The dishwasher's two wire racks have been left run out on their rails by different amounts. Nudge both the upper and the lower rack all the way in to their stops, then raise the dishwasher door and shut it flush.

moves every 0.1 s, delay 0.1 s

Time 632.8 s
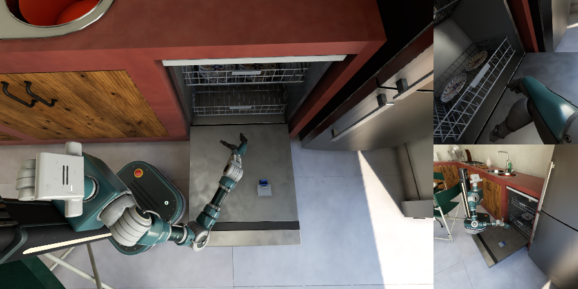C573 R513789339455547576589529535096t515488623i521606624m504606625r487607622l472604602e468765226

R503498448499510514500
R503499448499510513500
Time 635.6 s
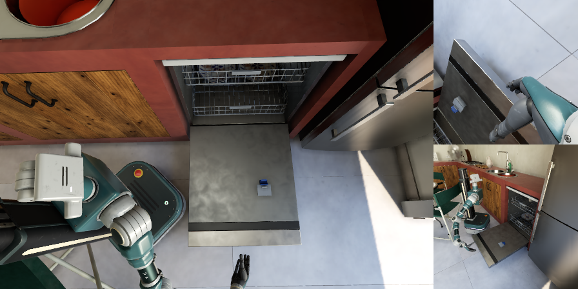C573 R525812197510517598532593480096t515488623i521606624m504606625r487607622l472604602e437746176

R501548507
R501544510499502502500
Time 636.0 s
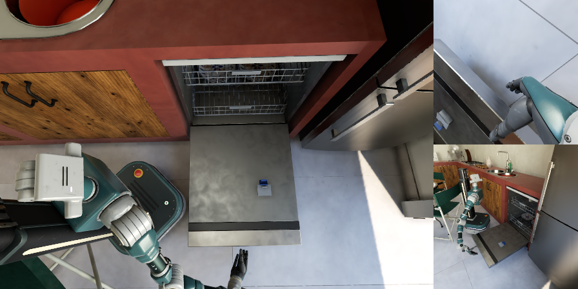C573 R525832200513518598528594479096t515488623i521606624m504606625r487607622l472604602e446754186

R499511526
R499504528e491505502
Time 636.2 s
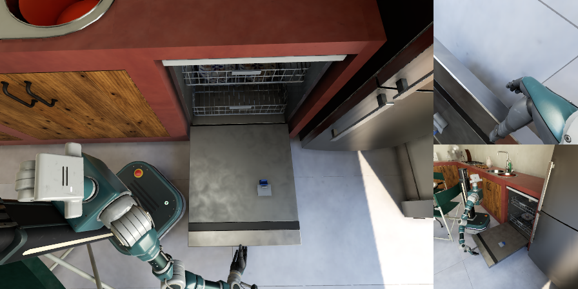C573 R525836207514518597528594479096t515488623i521606624m504606625r487607622l472604602e446758190

R499500525
R500499520
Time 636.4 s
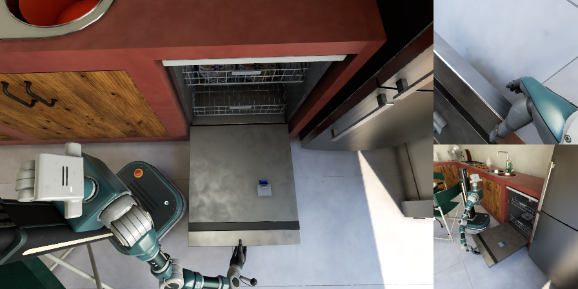C573 R525836211514518597528594479096t515488623i521606624m504606625r487607622l472604602e445758190

R499499511
hold
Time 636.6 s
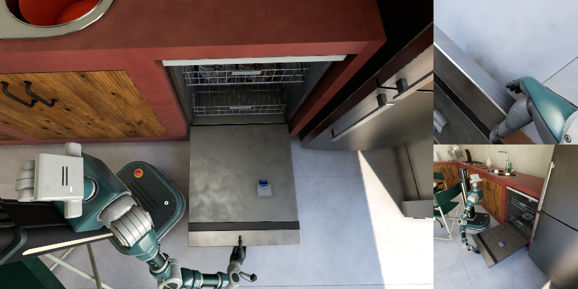C573 R525836215514518597528594479096t515488623i521606624m504606625r487607622l472604602e443759190

hold
hold
hold
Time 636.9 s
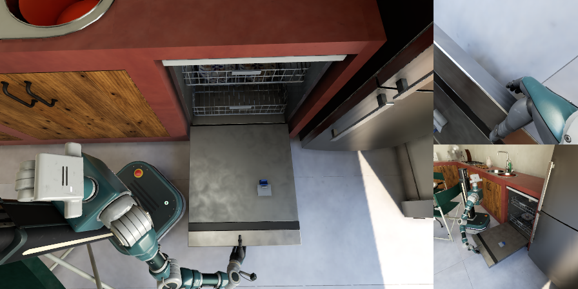C573 R525836215514518597528594478096t515488623i521606624m504606625r487607622l472604602e442759190

hold
R501499500
R501498500
hold
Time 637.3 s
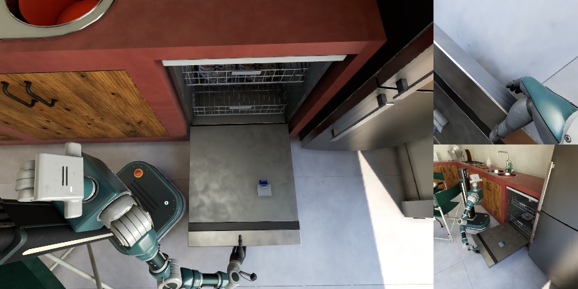C573 R525836215514518597528594478096t515488623i521606624m504606625r487607622l472604602e442759190

R500499500
hold
R500498500
R500490500
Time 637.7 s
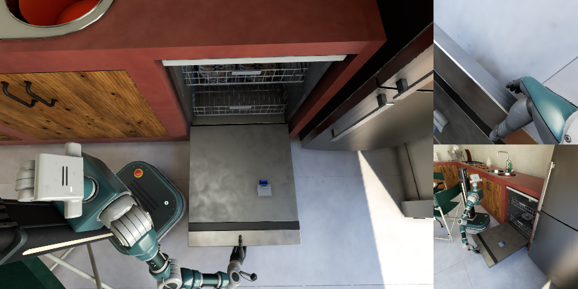C573 R525836215514518597528594478096t515488623i521606624m504606625r487607622l472604602e443759190

R500482500
R500475499
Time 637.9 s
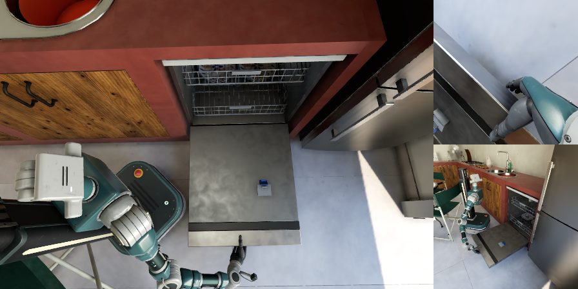C573 R525834215514518597528594479096t515488623i521606624m504606625r487607622l472604602e442758189

R499471498
R500463499
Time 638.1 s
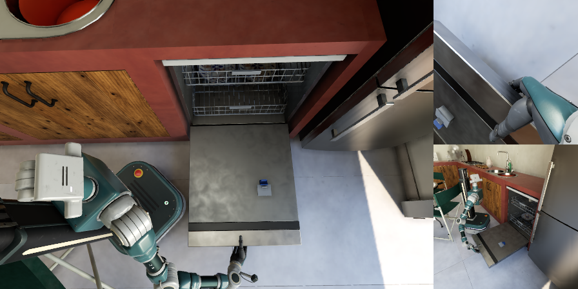C573 R525830215514519597527594478096t515488623i521608623m504606625r487607622l472604602e439756186

R500456500i500496502
R500449501
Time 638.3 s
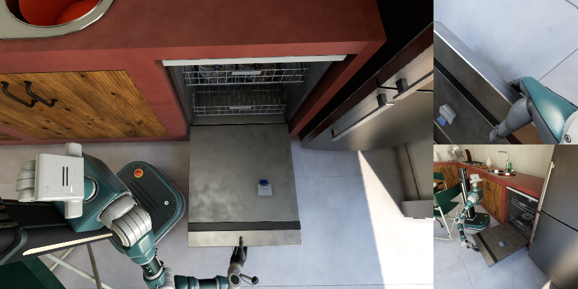C573 R525823214514518597527594478096t515488623i521609623m504606625r487607622l472604602e436753182

R500444503501499498500i501495502
R500442505501498498500i501494502e491475480
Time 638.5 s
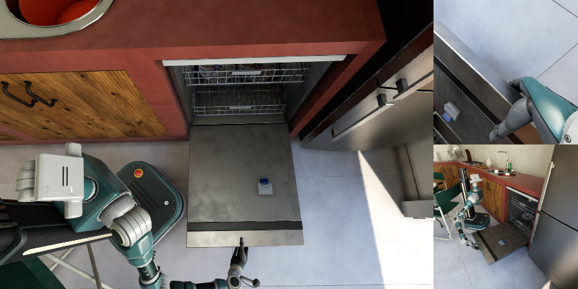C573 R525812215514518597527594478096t515488623i520609623m504606625r487607622l472604602e433749177

R499442507501497497500i501493503e493475481
R499442509501496497500
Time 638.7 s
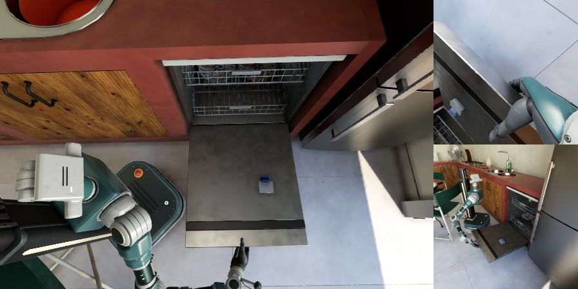C573 R525800216513518598528594479096t515488623i521609623m504606625r487607622l472604602e431743173

R499443511501495496500i501494502e495490493
R499444514502495496500i501493502e496501500
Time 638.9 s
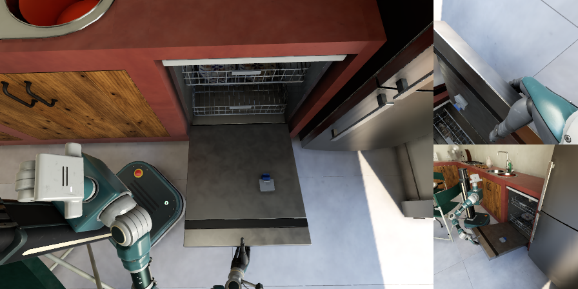C573 R525788218511517598531593481096t515488623i521608623m504606625r487607622l472604602e429738169

R499445515502494495500i501494502e498509506
R499445517502494495500e503505504
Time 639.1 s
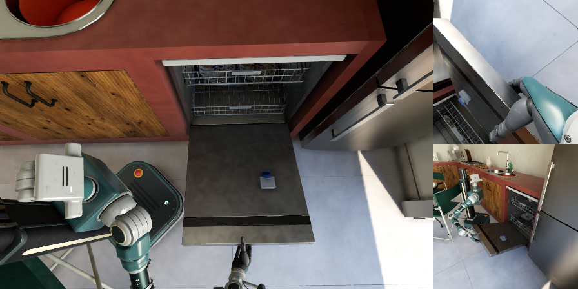C573 R524776220507515599533593483096t515488623i521605624m504606625r487607622l472604602e428738169

R498445519502493494500
R498447521503492494500i502495502
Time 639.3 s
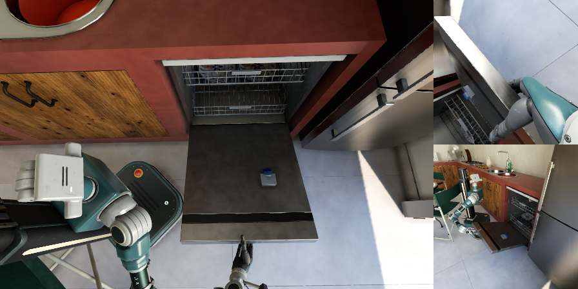C573 R524765224504514599537592486096t515488623i520606624m504606625r487607622l472604602e428739169

R498448523503492493500
R498449525504492493500
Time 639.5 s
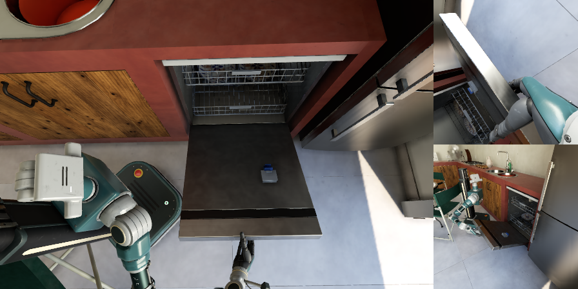C573 R523754228499512599541590489096t515488623i521607624m504606625r487607622l472604602e430737169

R498450527504491493500
R498452529504491493500i501494502
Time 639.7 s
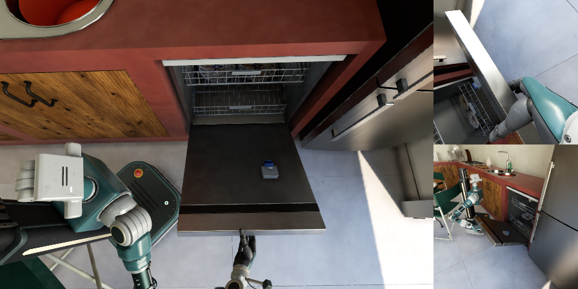C573 R522740234492509599547588495096t515488623i521606624m504606625r487607622l472604602e436735168

R497453531504491493500i501493502
R497454533505491492500e526492501
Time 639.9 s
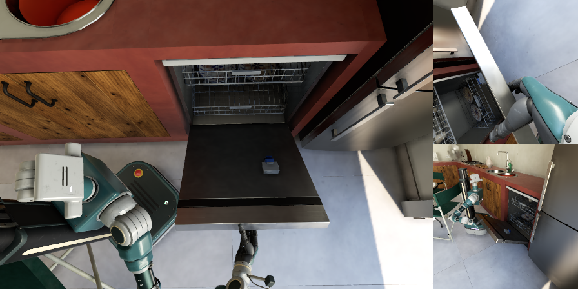C573 R522733239488508599550586499096t515488623i521606624m504606625r487607622l472604602e438735168

R497456535505491492500
R497457537505491493500
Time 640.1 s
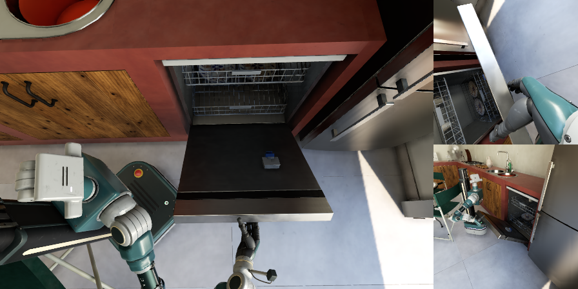C573 R521723245482506598555584505096t515488623i521607623m504606625r487607622l472604602e443733168

R497459538505492493500i501492502
R497461540505492493500i501491503
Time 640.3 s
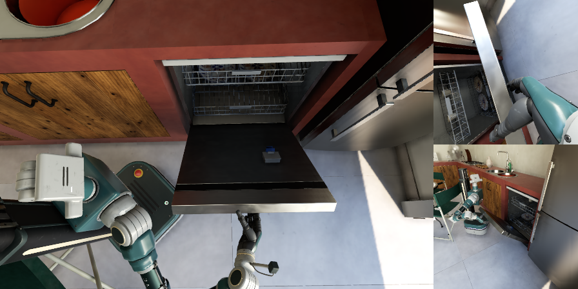C573 R520714253476505597558580510096t515488623i521608623m504606625r487607622l472604602e450730169

R498462541505492493500i501490503
R498464543506492493500i501488503
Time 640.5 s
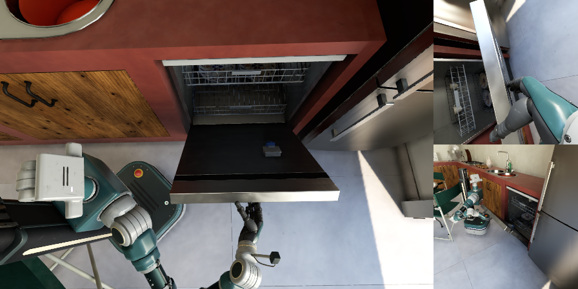C573 R519706261471503596562577516096t515488623i521607623m504606625r487607622l472604602e457728170

R497466545506492493500i500487503e532475509
R497468546505493493500i500488503
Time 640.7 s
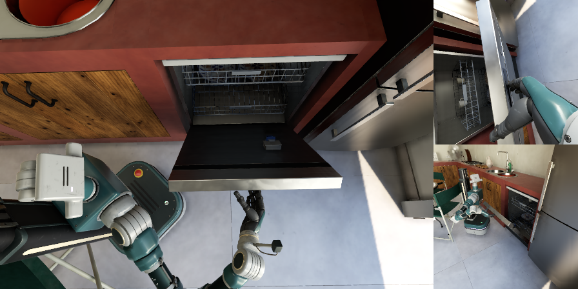C573 R519698270466502594564573522096t515488623i521606624m504606625r487607622l472604602e464723172

R498470547505493494500i501489503
R499472548505494494500i501490503
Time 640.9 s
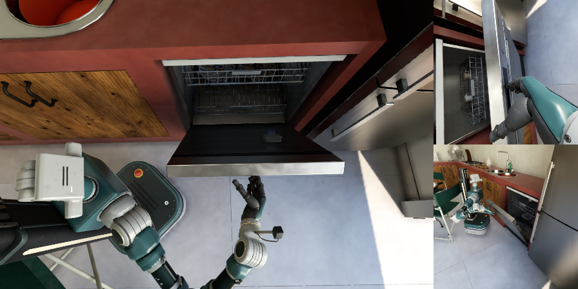C573 R518690282460500592567569529096t515488623i520600625m504606625r487607622l472604602e475713176

R499474549505495495500i501492502
R499475551504495495500
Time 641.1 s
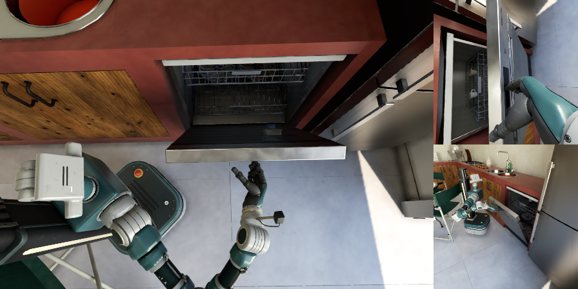C573 R518684292456499590568565534096t515488623i520597627m504606625r487607622l472604602e481705179

R499477552504496495500
R498479553504497496500i502498500
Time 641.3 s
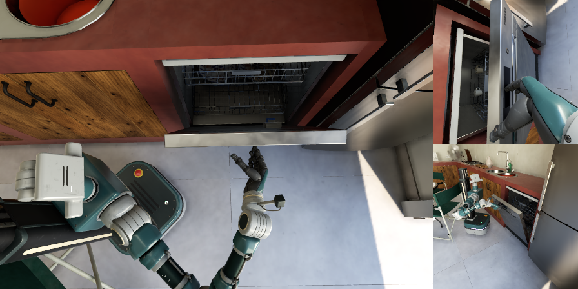C573 R517679302452499588569562538096t515488623i520595627m504606625r487607622l472604602e487694184

R499482553503497497500
R499484554502497497500i503500500e520456536
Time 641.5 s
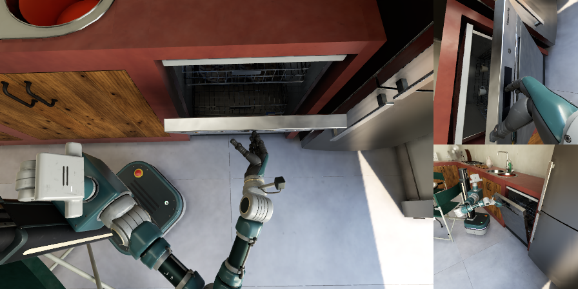C573 R517675313450498587569559541096t515488623i520595627m504606625r487607622l472604602e492683190

R499485554502498497500e519465540
R498487554502499498500e516469542
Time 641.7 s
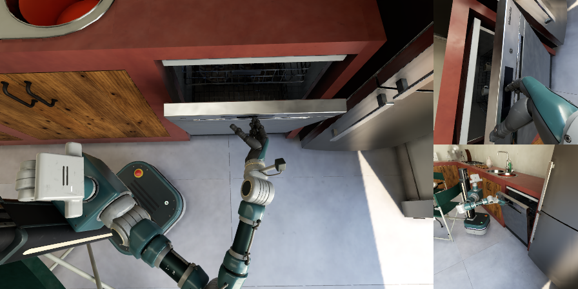C573 R517673322449498586569558543096t515488623i520595627m504606625r487607622l472604602e494679195

R498489551i502501500
R498491544501500499500
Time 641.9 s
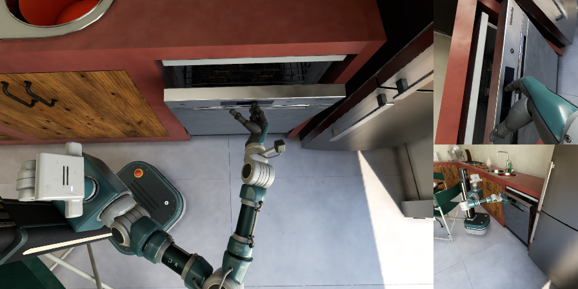C573 R516670336448498585570556544096t515488623i521595627m504606625r487607622l472604602e498669208

R499493534i502502500
R499497523
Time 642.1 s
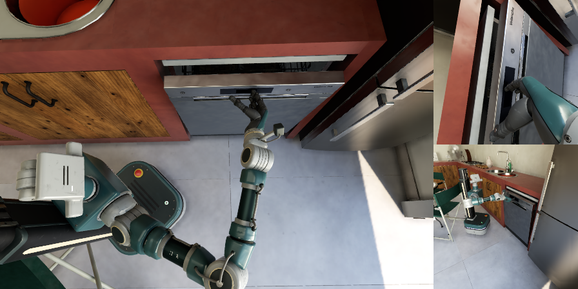C573 R516668343447498585570556545096t515488623i521595627m504606625r487607622l472604602e499666212

R499498515i501503499
R499498511
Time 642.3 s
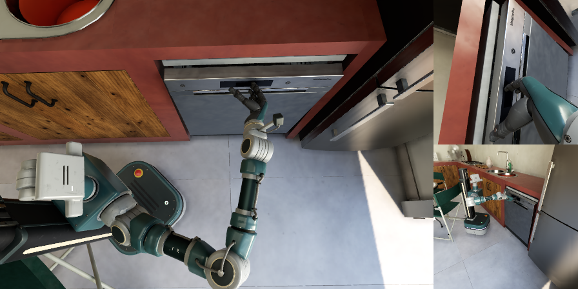C573 R516668349447497585570556545096t515488623i522595627m504606625r487607622l472604602e500664217

R499498510i500504499
R498499509
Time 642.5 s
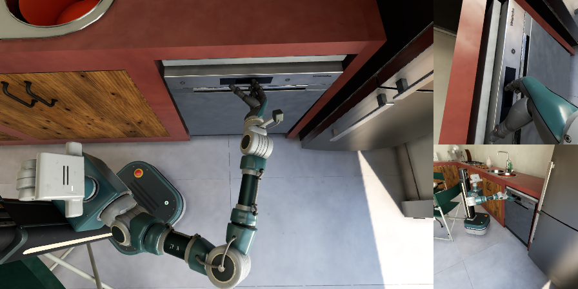C573 R516667351448497585570556545096t515488623i522596626m504606625r487607622l472604602e500663219

R498500508i499506499
R499499508i499506498
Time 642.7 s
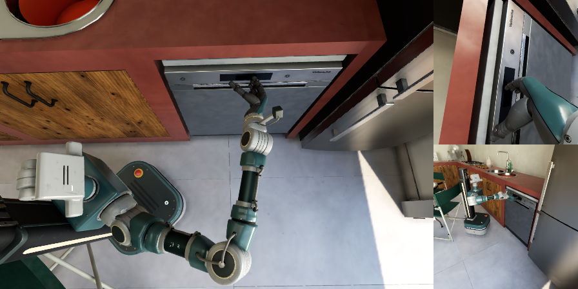C573 R516667354447497585570556545096t515488623i522599626m504606625r487607622l472604602e501662222

R499499508
Ri500503499
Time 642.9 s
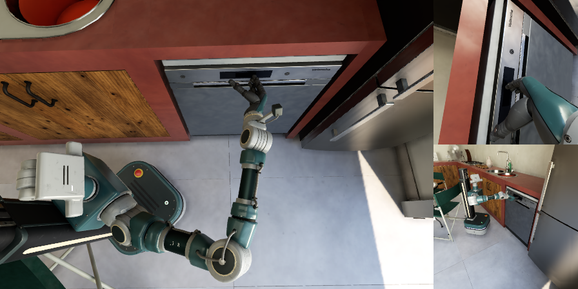C573 R516667356447497585570556545096t515488623i521604625m504606625r487607622l472604602e501662224

hold
R499499500
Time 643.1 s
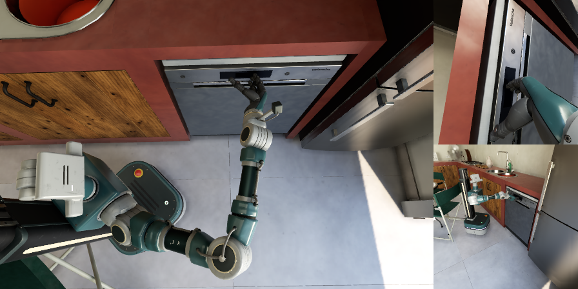C573 R516667356448497585570556545096t515488623i521605624m504606625r487607622l472604602e501662224

hold
R499499499
R500500491
